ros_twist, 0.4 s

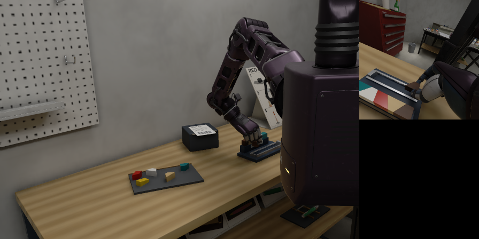R 114 -545 67, -30 -27 -92, -67 74 1, 6, tips 13 26 104, 13 53 105, 6 38 53, -9 36 47, -18 35 42. Base. Camera 239 553 481, 12 -95 -28, -99 -11 -5

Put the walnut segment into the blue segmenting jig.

twist: {linear: {x: -0.002, y: -0.001, z: -0.010}, angular: {x: 0.01, y: 0.02, z: 0.01}}
gripper: {position: 0.000}
thumb: {thumb_x: 0.000, thumb_y: 0.000, thumb_z: 0.000}
index: {index_x: 0.000, index_y: 0.000, index_z: 0.000}
middle: {middle_x: 0.000, middle_y: 0.000, middle_z: 0.000}
ring: {ring_x: 0.000, ring_y: 0.000, ring_z: 0.000}
little: {little_x: 0.000, little_y: 0.000, little_z: 0.000}
cmd_vel: {linear: {x: 0.000, y: 0.000}, angular: {z: 0.000}}
